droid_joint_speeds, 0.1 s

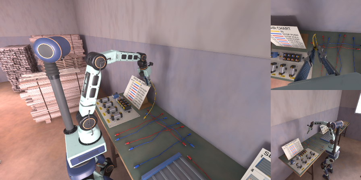R joints -5 13 8 87 1 55 -7, 596 140 381, 39 15 -91, 34 -94 0, 13. Torso joints 368. Base. Camera -15 -695 818, 45 78 -43, 86 -50 -2

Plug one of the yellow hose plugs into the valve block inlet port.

[-0.21, 0.11, 0.03, 0.13, -0.15, -0.02, 0.25, 1.00, 0.000, 0.000, 0.000, 0.00]
